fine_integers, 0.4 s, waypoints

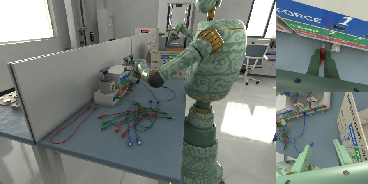R 353 -458 314, 35 55 -75, 26 -83 -49, 50. L 528 117 52, 43 0 -90, 3 -100 1, 12. Base. Camera 122 1119 499, 29 -87 -40, -95 -32 1
35267,-45842,31364,-25032,-1982,-5656,5020,52795,11685,5184,30569,510,6888,1162,0,0,0

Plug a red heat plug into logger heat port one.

35273,-45838,31365,-25032,-1983,-5656,5020,53665,11586,5253,30655,397,6981,37,15,-3,-3
